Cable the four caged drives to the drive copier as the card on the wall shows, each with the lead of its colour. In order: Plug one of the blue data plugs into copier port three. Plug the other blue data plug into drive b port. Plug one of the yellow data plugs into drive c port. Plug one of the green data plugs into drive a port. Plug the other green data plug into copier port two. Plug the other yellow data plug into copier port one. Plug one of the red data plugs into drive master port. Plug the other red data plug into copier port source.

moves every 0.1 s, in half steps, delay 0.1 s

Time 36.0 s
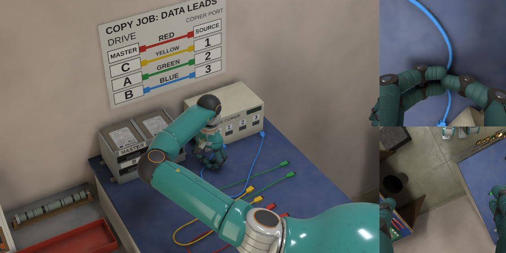C540 R629744551499600501400499496126t500425646i512574647m488574647e691723533 L503824596499600500414499550000t500506630i512496631m488497631e467765530

L466498440
L462498434
L465500437
L468500444
L476502458
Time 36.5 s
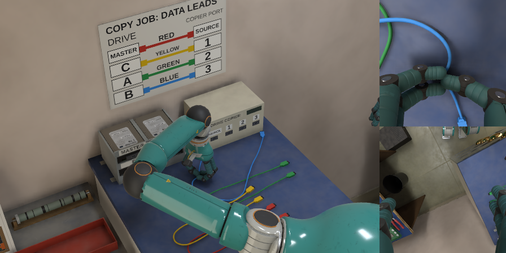C540 R629744551499600501400499496126t500425646i512574647m488574647e691723533 L496823582499600501414499550000t500506630i512496631m488497631e459762515

L484506472
L492506486
L496502495498500499500
hold
hold
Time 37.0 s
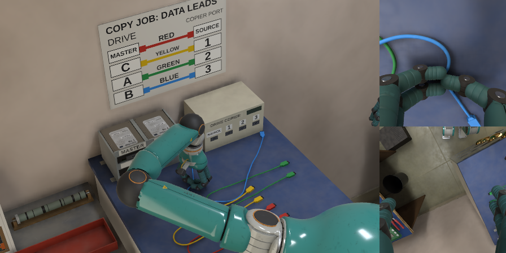C540 R629744551499600501400499496126t500425646i512574647m488574647e691723533 L491823574500600500414500550000t500506630i512496631m488497631e457761508

hold
Lt500492493i500506495m500505495
Lt500504497i500494498m500493498
Lt500514500i500486499m500486499
Lt500517502i500484500m500484500
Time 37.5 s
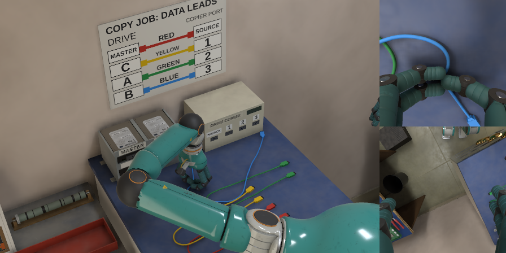C540 R629744551499600501400499496126t500425646i512574647m488574647e691723533 L491823574500600500414500550000t500507628i512494629m488495629e457761508

Li500486502m500486502
Lt500506501i500493501m500492501
Lt500501499
Lm500499500
hold
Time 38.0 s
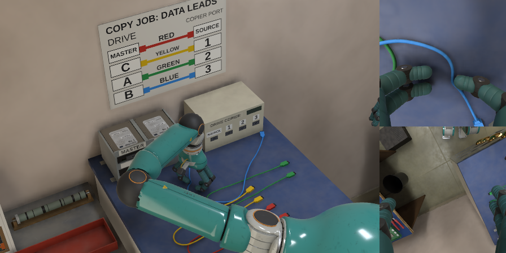C540 R629744551499600501400499496126t500425646i512574647m488574647e691723533 L491823574500600500414500550027t500523630i512479631m488479631e457761508

hold
L500490500
L502478501
L515472514500510500500
L529472529500522500500
